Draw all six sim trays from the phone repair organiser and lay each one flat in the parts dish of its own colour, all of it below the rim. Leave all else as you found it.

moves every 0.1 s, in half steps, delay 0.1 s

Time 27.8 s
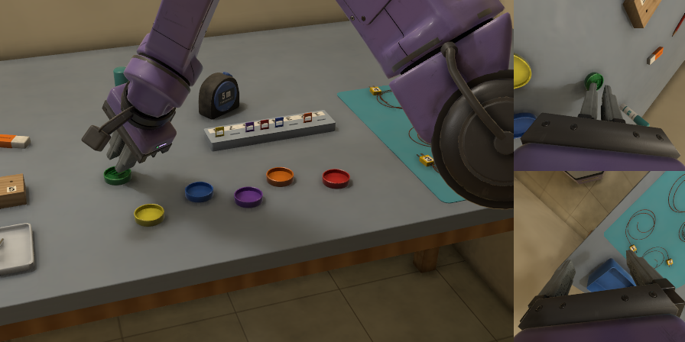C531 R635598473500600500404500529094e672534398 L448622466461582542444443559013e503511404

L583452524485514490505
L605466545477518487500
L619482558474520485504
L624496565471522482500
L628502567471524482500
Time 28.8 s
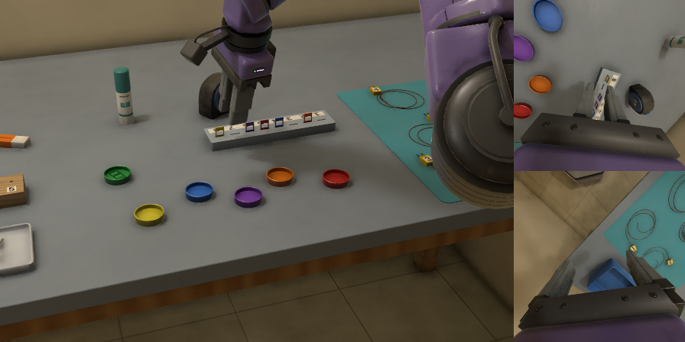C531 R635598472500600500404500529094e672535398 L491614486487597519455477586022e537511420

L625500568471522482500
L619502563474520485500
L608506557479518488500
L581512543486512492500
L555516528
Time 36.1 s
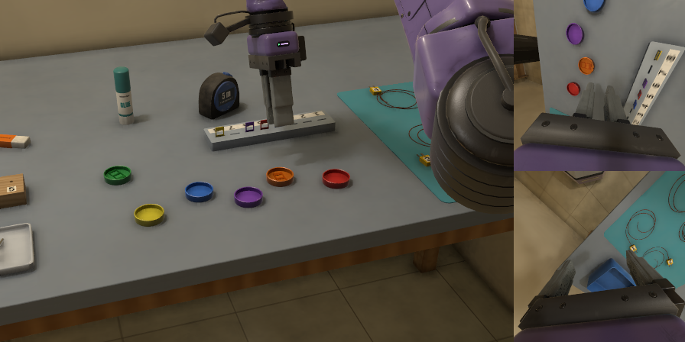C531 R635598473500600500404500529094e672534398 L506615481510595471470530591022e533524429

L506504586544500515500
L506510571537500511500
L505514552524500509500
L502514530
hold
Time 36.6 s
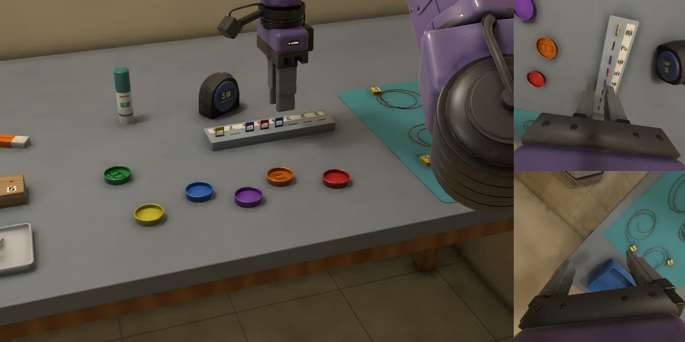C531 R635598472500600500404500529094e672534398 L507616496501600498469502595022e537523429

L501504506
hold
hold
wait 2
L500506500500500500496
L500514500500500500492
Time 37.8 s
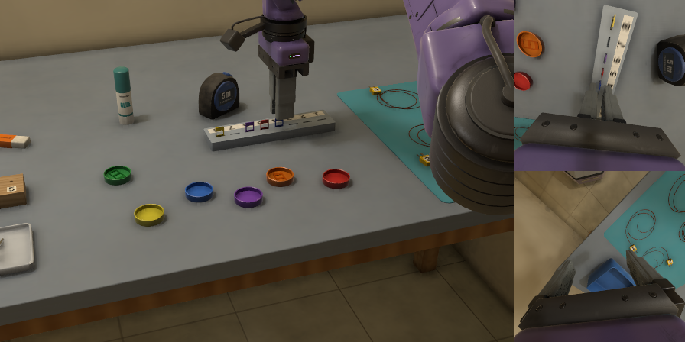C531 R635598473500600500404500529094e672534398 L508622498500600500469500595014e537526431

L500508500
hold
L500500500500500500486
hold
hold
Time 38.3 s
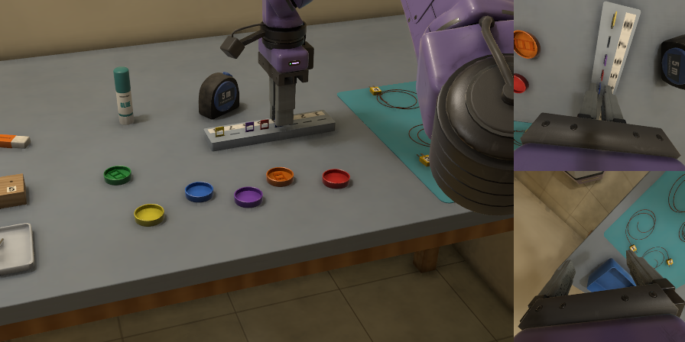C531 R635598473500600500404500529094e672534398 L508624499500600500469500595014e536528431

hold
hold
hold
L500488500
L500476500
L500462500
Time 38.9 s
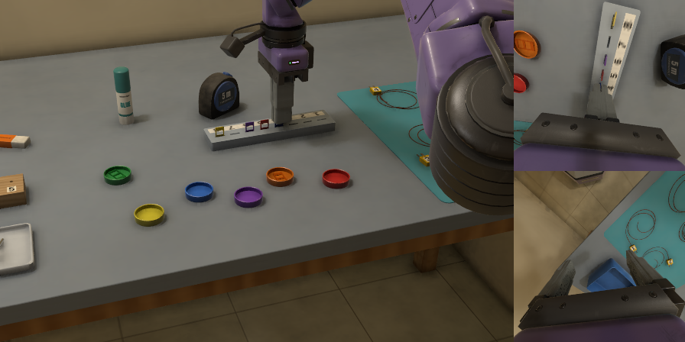C531 R635598473500600500404500529094e672534398 L507623499500600500469500595001e536527431

L498456496e507476488
L486450476494504498500e500472484
L469450452485506496500
L449462422472510493500
L431478400461512492500
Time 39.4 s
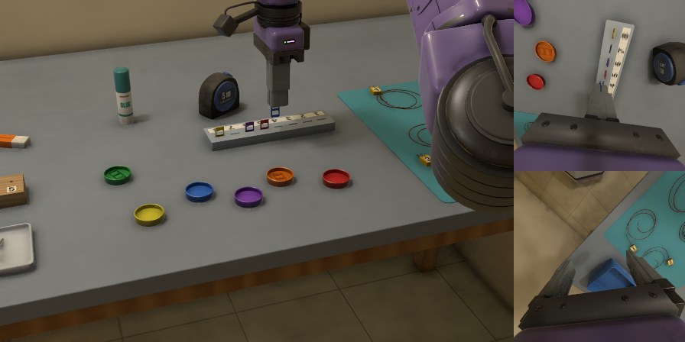C531 R635598473500600500404500529094e672535398 L505614494501600496471504596001e536522429

L422492385453516491500
L419498380452516490500
L417500379450516489500e452520500
L420502378450516489500
L422510383452516490500
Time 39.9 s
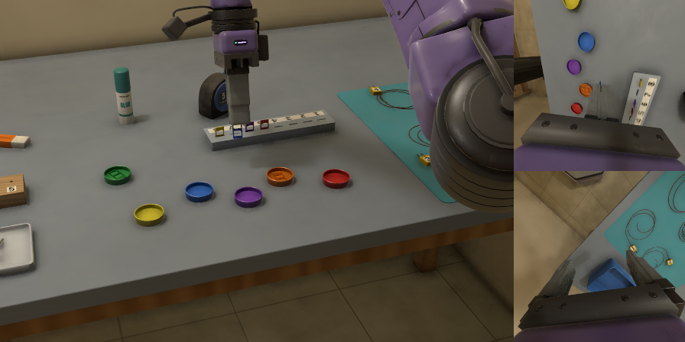C531 R635598473500600500404500529094e672534398 L490612472506594466482535592001e526522427

L429520393458514492500
L447530422468512495500
L467534451
L486526476490504500500
hold
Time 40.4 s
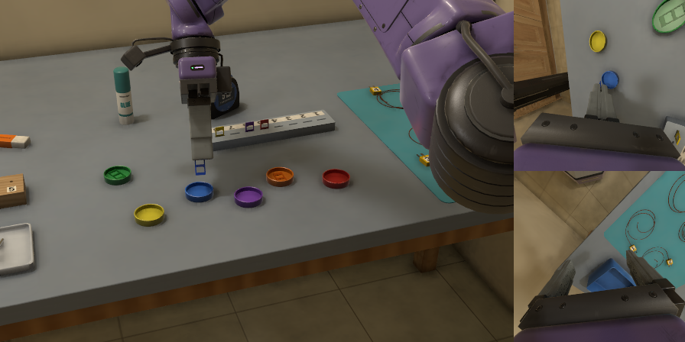C531 R635598473500600500404500529094e672534398 L478617455506583445491556583001e519528428

L498504496
hold
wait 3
L501506498
L501514498
L501524498
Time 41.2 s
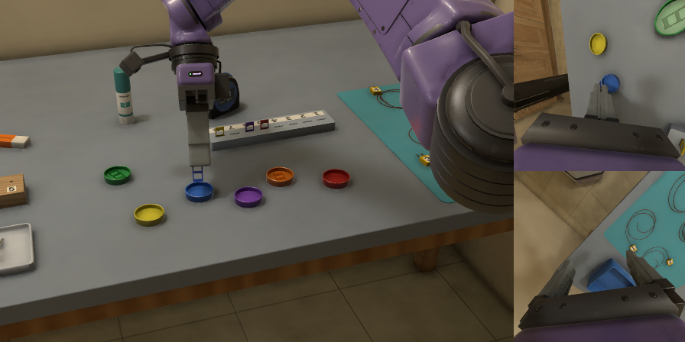C531 R635598473500600500404500529094e672534398 L478618454506582443491557582001e519530428

L501528498498498499500
L501528498
L500524500500498500512
L500516500
hold
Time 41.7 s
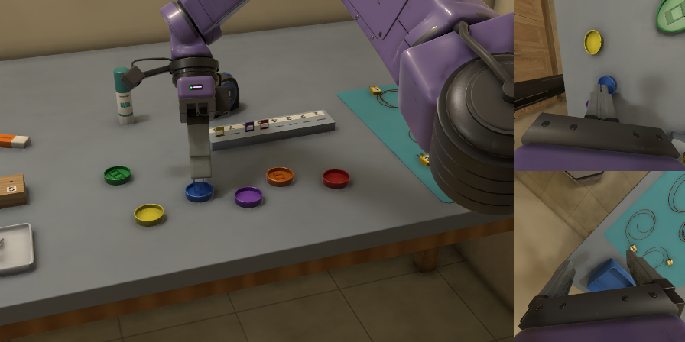C531 R635598473500600500404500529094e672534398 L478623454507582443491558581009e518533429

hold
hold
hold
L501494506
L500486510
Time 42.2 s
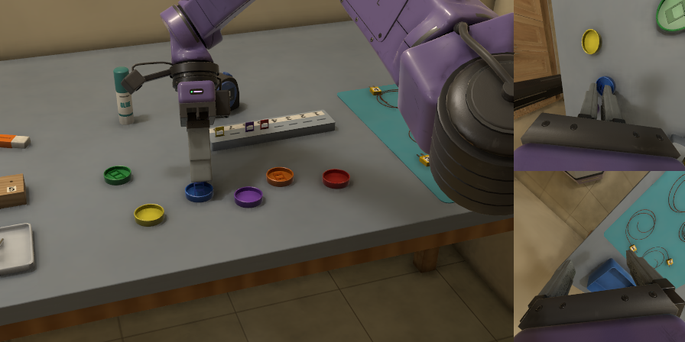C531 R635598473500600500404500529094e672534398 L478624454506582443491557581013e518534430

L502474517503500500500
L504462524506498499504
L515454545516496502500
L529454564526492505505e522464492
L542464582535488507500e532462492
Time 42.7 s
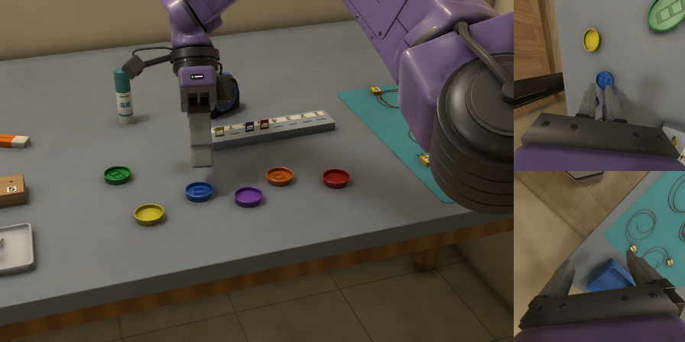C531 R635598473500600500404500529094e672534398 L479619458507584446490555583017e518532429

L552478589539486508500
L558488594542486508500
L561496597544486509500
L561498597544486509500
L561498597544486509500
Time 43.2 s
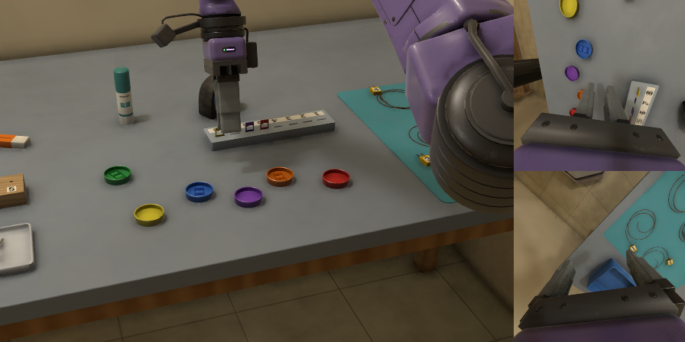C531 R635598473500600500404500529094e672534398 L489615476505595470480530593022e525525428

L559502593541486509500
L554506586537488508500e542494505
L542512566526490505500e534504509
L528514545516494502500e521512509
L516512525
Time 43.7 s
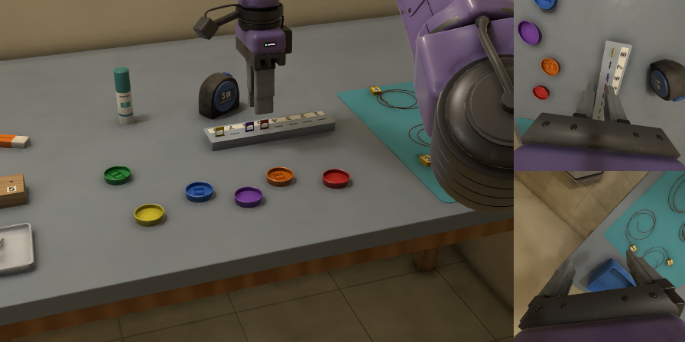C531 R635598473500600500404500529094e672534398 L500616493501600496470504595022e532523428

hold
hold
hold
hold
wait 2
L498506499500500500496
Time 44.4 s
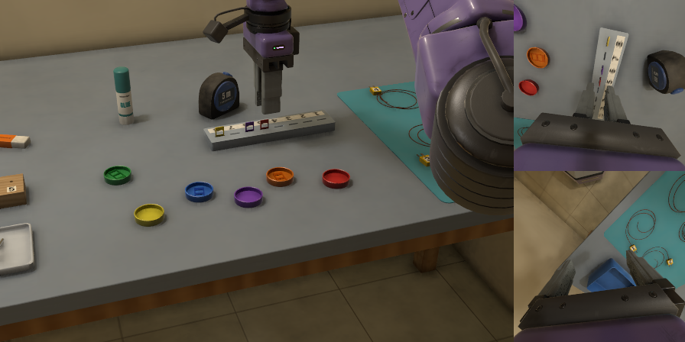C531 R635598473500600500404500529094e672535398 L502617497500600500469501595022e534524429

L498514499502500501492
L500524500
L499532502
L500532500
L500528500
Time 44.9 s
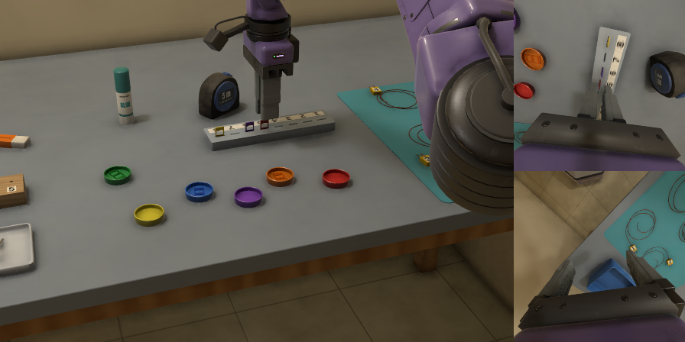C531 R635598473500600500404500529094e672535398 L502621497500600500469500595014e534525430

hold
L500508500
hold
L500500500500500500486
L500500500
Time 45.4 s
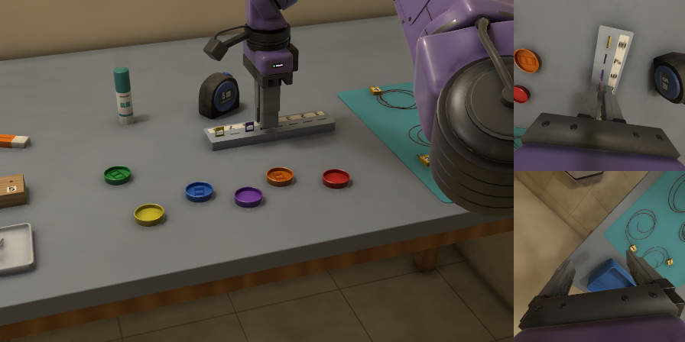C531 R635598473500600500404500529094e672535398 L502624497500600500469500595014e533527431

hold
hold
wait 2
L500490500
L500478500
L500464500
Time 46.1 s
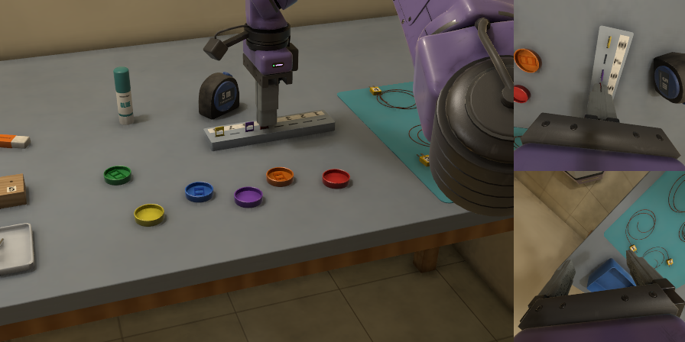C531 R635598473500600500404500529094e672535398 L501623497500600500469500595001e533527431

L502456497
L511450483494500498500
L524450466485500496500
L543460442473500492500
L557474425463500489500e519480492
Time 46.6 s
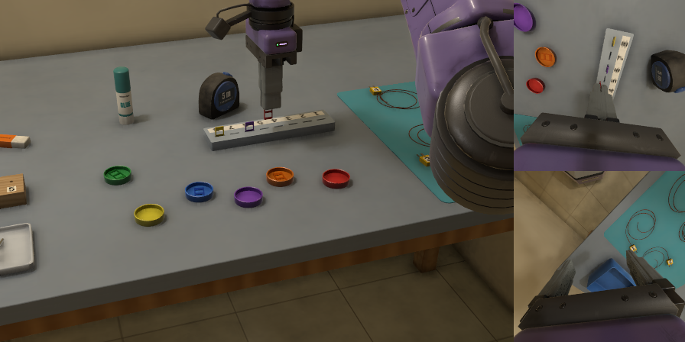C531 R635598473500600500404500529094e672535398 L504614494501600496469504595001e534522428

L565488411456500485500e518488496
L569494406451500484500e516496500
L570498405451500484500e513498500
L570502405451500484500e512502501
L567512408454500484500
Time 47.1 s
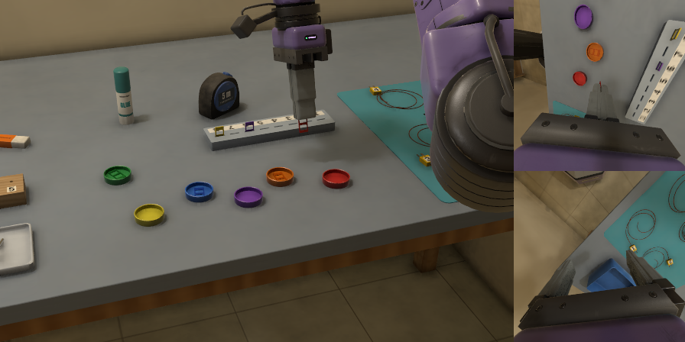C531 R635598473500600500404500529094e672535398 L517612476511594467471534589001e538519427

L564522416456500485500
L547530437467500490500
L529532459478500493500
L513524480
hold
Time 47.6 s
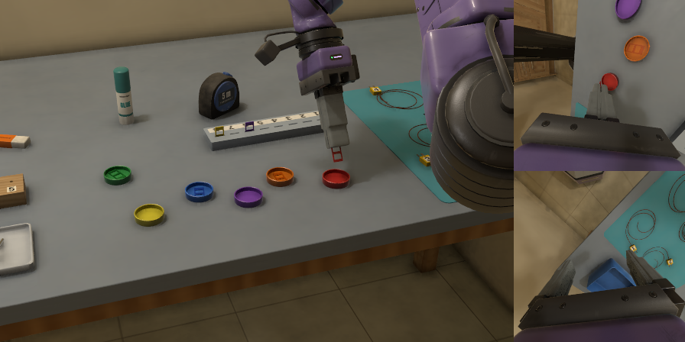C531 R635598473500600500404500529094e672534398 L527617463517582446474557578001e539522429

L502506497
hold
hold
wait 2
L501506498
L501514498
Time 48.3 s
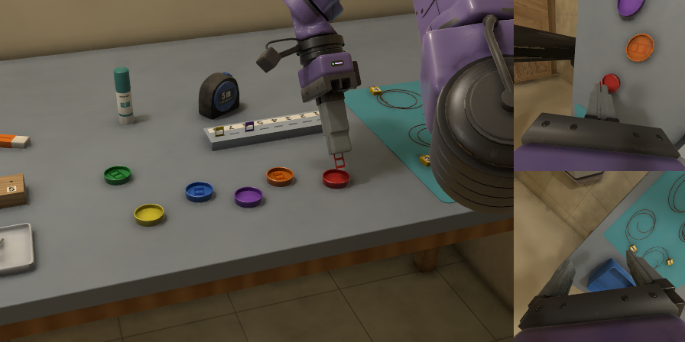C531 R635598473500600500404500529094e672534398 L527618462518582445474557578001e539523429

L501522498
L500528500
L500528500
L500526500503500500512
hold
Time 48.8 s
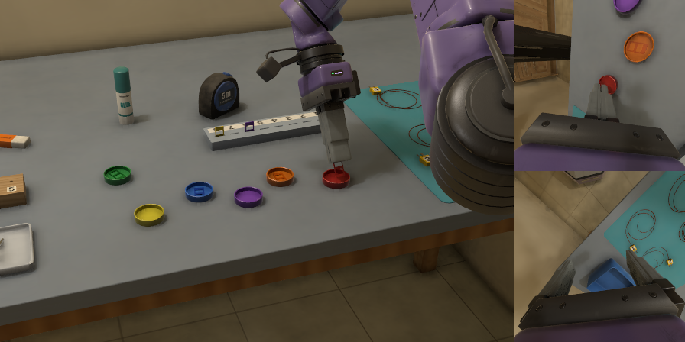C531 R635598473500600500404500529094e672534398 L527622462518582445474558578001e538525430

hold
L501502498500500500500
hold
hold
hold
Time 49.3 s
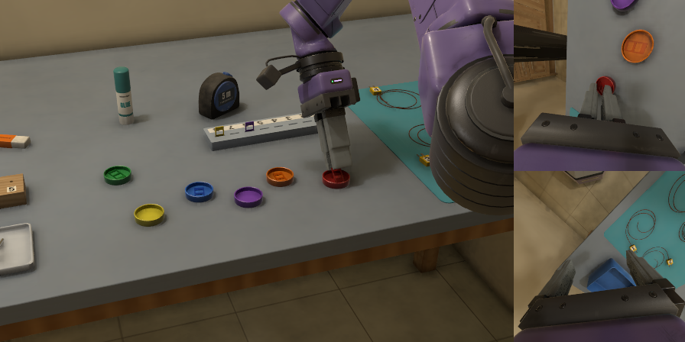C531 R635598473500600500404500529094e672534398 L527624462518582446475557578013e538526431

L499494504
L497484510
L490468520504500501500
L481456531510500503506
L463452547522500507500e500474484
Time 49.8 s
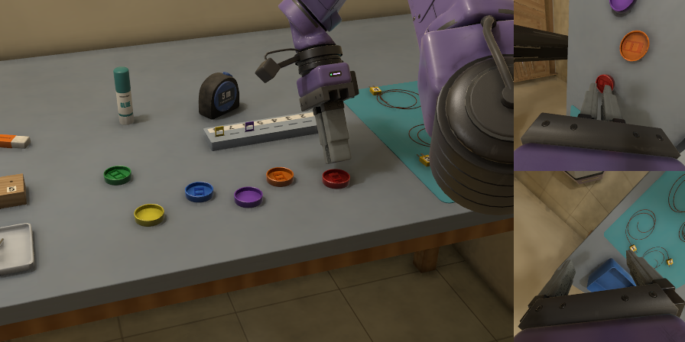C531 R635598473500600500404500529094e672534398 L526622464518583447474556579015e538525430

L445456564534500512503e500474484
L428470575543500513500e494478488
L417484582546500516500
L410494585548500517500
L410498585548500517500
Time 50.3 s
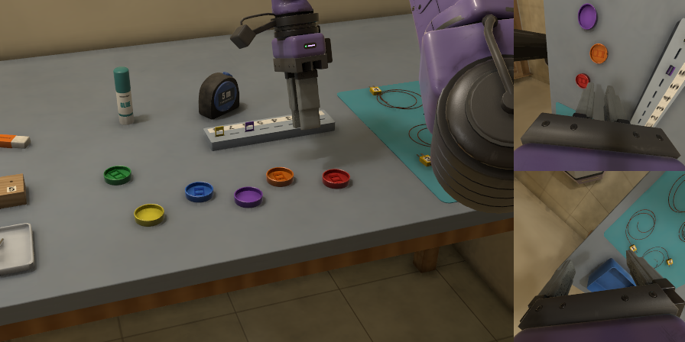C531 R635598472500600500404500529094e672534398 L514615478511594469471533590022e537521428

L412502583548500517500
L418506578544500515500
L433512562534500512500
L453516544522500507500
L473514525
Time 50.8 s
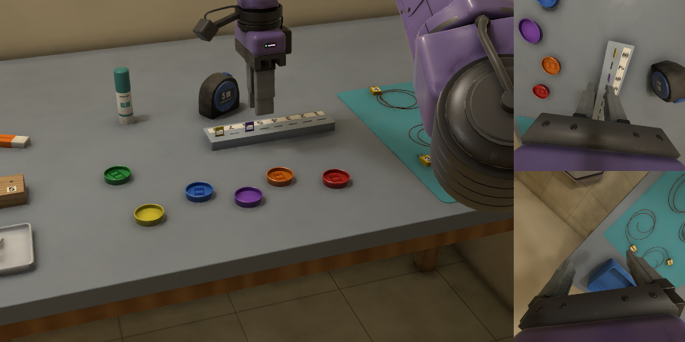C531 R635598472500600500404500529094e672534398 L497616493501600498469503595022e531523428

hold
hold
hold
hold
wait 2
L500506500500500500496
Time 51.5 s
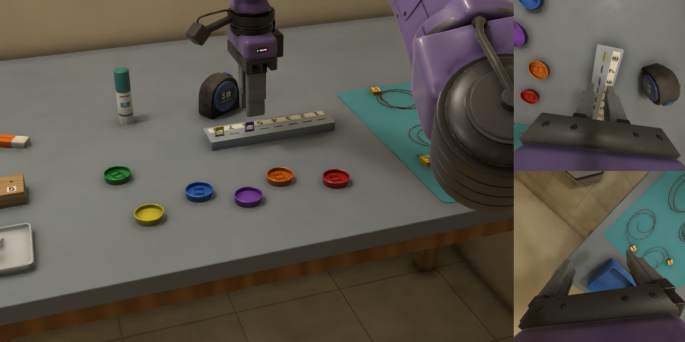C531 R635598473500600500404500529094e672534398 L496617495500600500469500595022e530524429

L500514500500500500492
L500524500
L500532500
L500530500
L498526499502500501500e507514508
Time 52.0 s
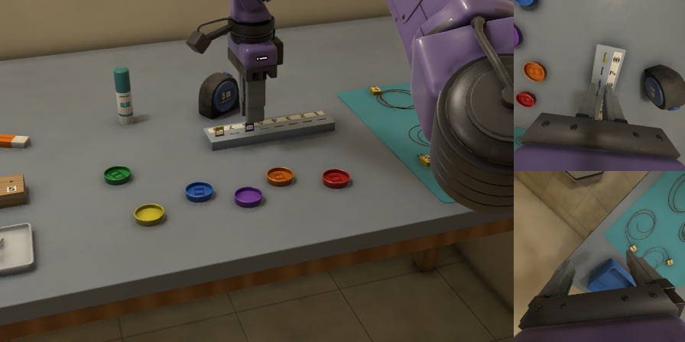C531 R635598473500600500404500529094e672534398 L496621495500600500469500595014e530526429

L498516499
hold
L500502500
L500500500500500500486
hold
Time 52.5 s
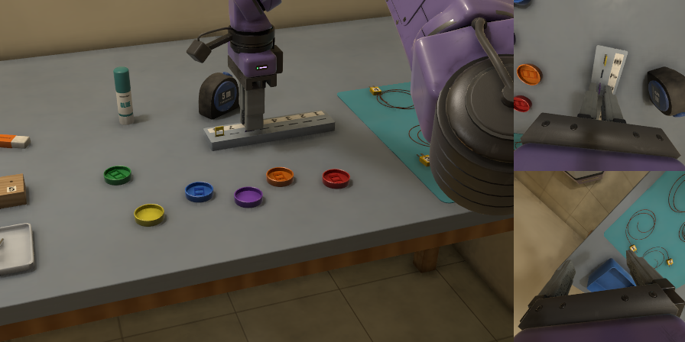C531 R635598473500600500404500529094e672534398 L495624495500600500469500595014e530527430

hold
hold
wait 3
L500490500
L500478500
L501466498
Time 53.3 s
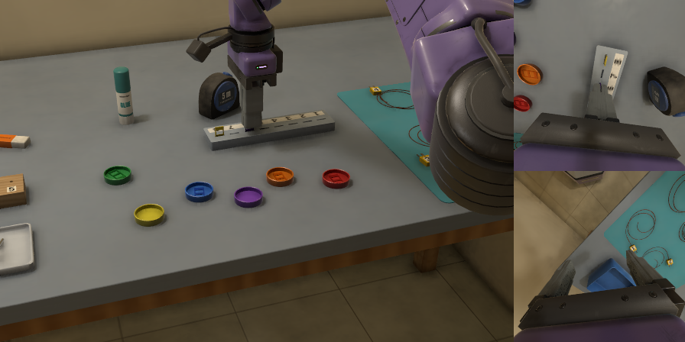C531 R635598473500600500404500529094e672534398 L495623495500600500469500595001e530527430

L502456497
L502450478492500497500
L501450457484500495500
L500460426472500491500
L497474404463500489500
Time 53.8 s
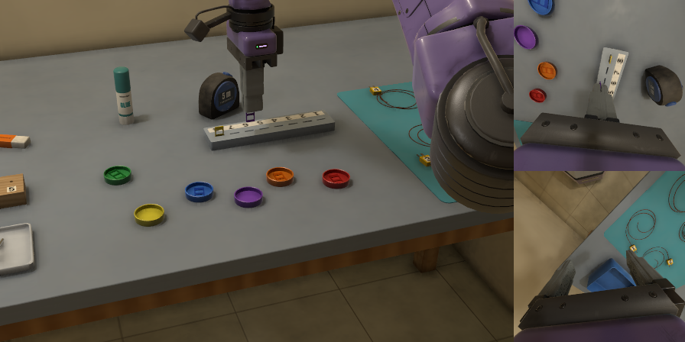C531 R635598473500600500404500529094e672535398 L496614491502600496469505595001e530522428

L498488386457500487500
L498496379453500486500e488494493
L500500378451500484500e488498496
L500502378451500484500e486504499
L499510382453500486500e483510502
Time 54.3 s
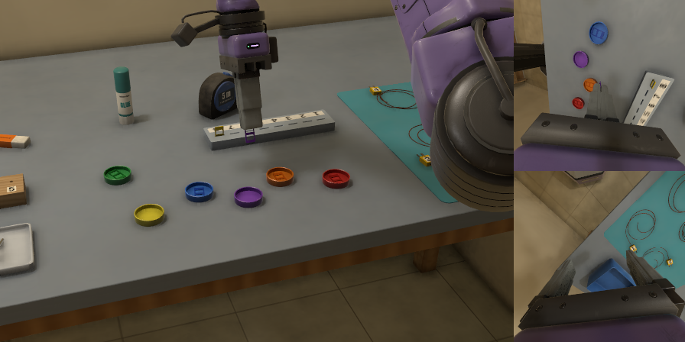C531 R635598473500600500404500529094e672535398 L495612469511594467471534589001e528519425

L499520392456500485500e483516505
L500530419467500490500
L501532450479500494500
L501526476490500497500
hold
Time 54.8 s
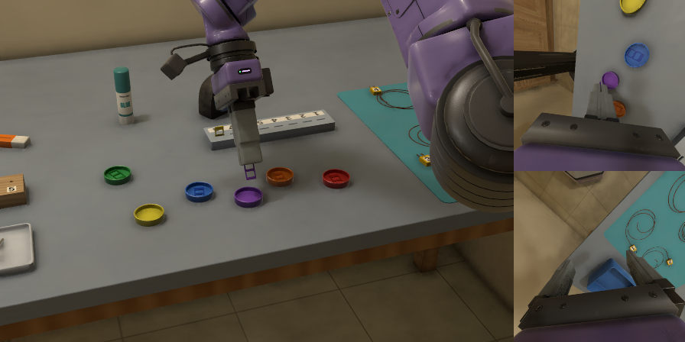C531 R635598473500600500404500529094e672534398 L495617452517583446474556578001e525521426

hold
hold
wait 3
L500506497
L500514497
L500524497
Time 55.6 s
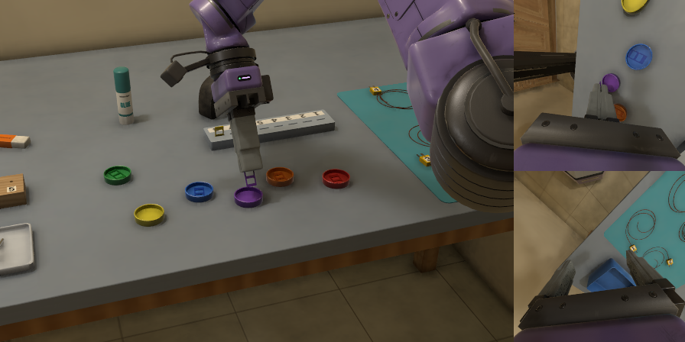C531 R635598473500600500404500529094e672534398 L495618451518582445474557578001e525523426

L498528499
L498528499
L498524499500500500512
L500516500
hold
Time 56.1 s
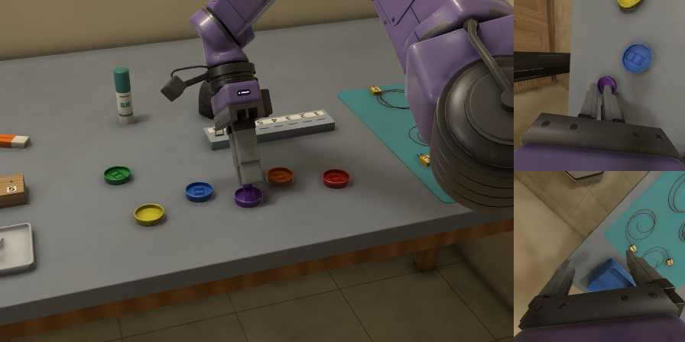C531 R635598473500600500404500529094e672534398 L495624450518582445475558578013e524525428

hold
hold
hold
hold
L499494504
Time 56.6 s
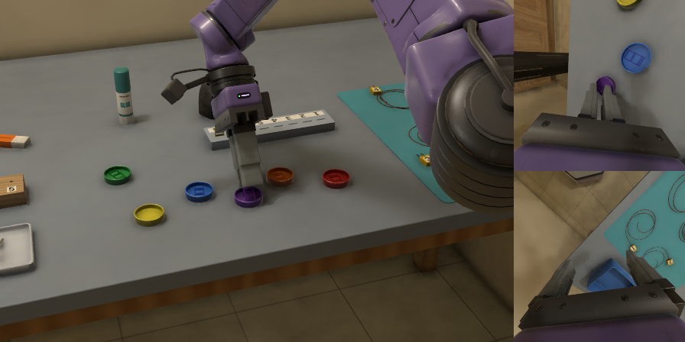C531 R635598473500600500404500529094e672534398 L495624451518582445475558578013e524526428

L497486510
L494470521504500501500
L491456531510500503506
L485452552523500506500
L479456575535500510509
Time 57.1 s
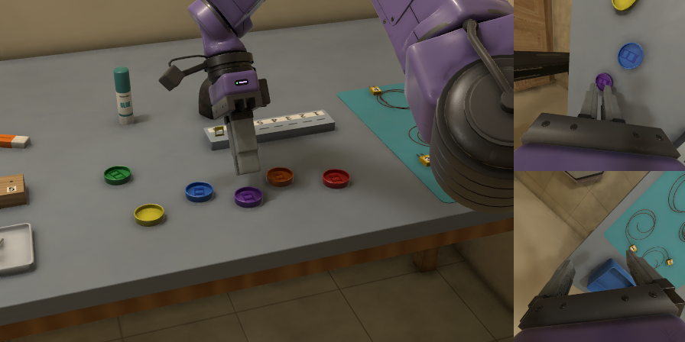C531 R635598473500600500404500529094e672534398 L494620454517584448474555580019e523525427

L474470591543500513500e509478489
L469482600546500516500e509488495
L470492606548498517500e508496499
L469496608549498516500e504500501
L470500606549500516500
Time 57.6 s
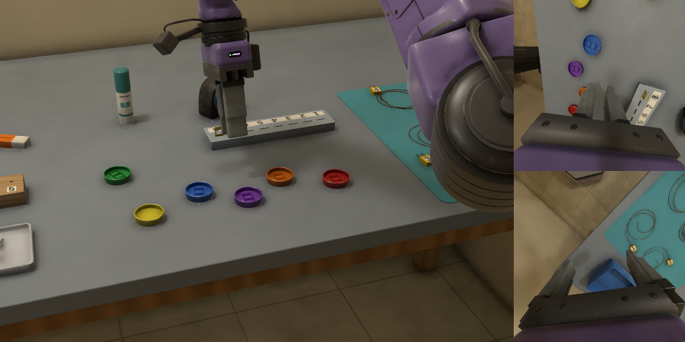C531 R635598473500600500404500529094e672535398 L489615473509596475470527591022e524521425

L472504600544500515500
L477510581534500512500
L483516558522500507500
L491514534
L496510515506500502500
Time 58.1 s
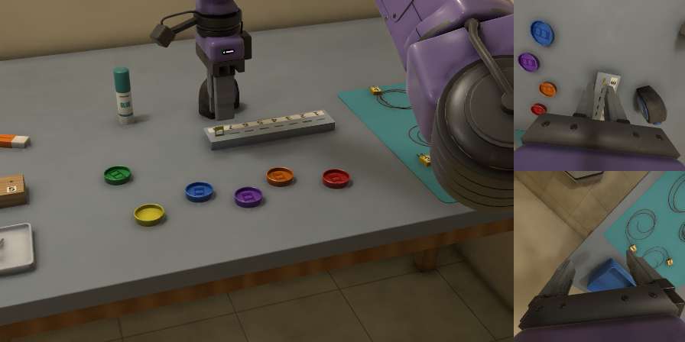C531 R635598473500600500404500529094e672534398 L484616490501600498469502595022e524523427

L499504504
hold
hold
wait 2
L500506500500500500496
L502514501500500500493
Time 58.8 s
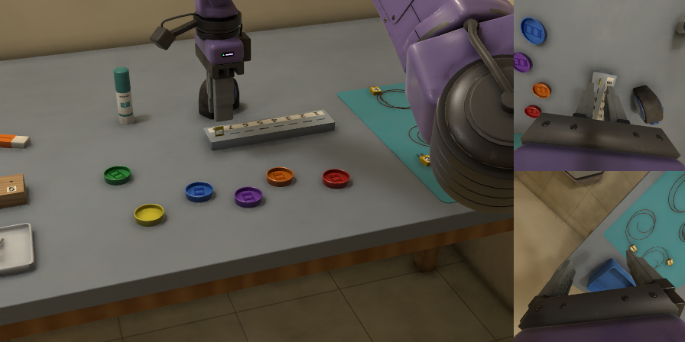C531 R635598473500600500404500529094e672534398 L483617491500600500468500595022e524524427

L500524503
L500532503
L499532502
L500526500
L500516500
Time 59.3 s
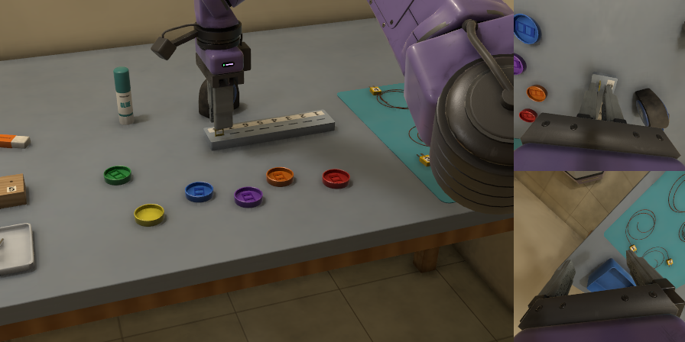C531 R635598473500600500404500529094e672534398 L483622491500600500468500595015e523528429

hold
hold
L500500500500500500485
hold
hold
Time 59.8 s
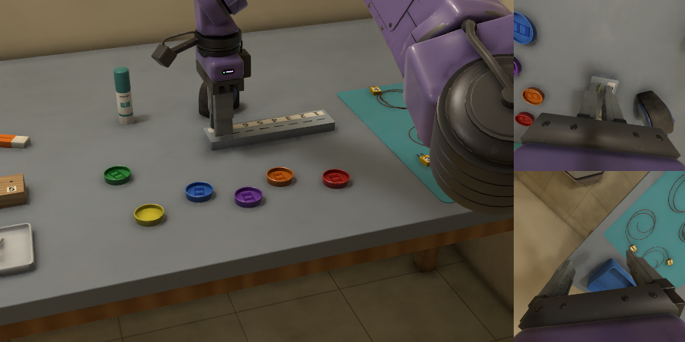C531 R635598473500600500404500529094e672534398 L483624491500600500468500595010e523528429

hold
hold
hold
L500490500
L500480500
L500468500
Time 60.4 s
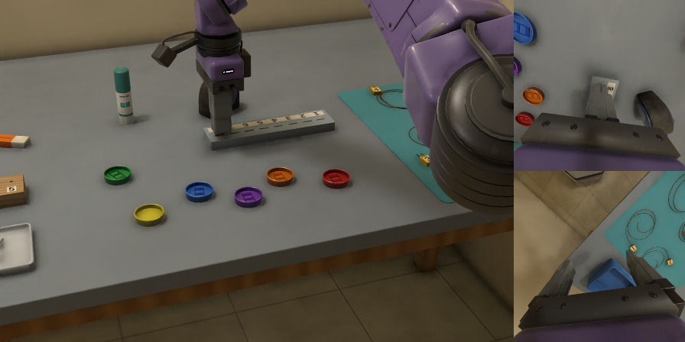C531 R635598473500600500404500529094e672534398 L483624491500600500468500595001e523528429

L500460497
L496452486497502500500
L488450470491504498500
L476458440481506495500
L464472410469510494500e482484484
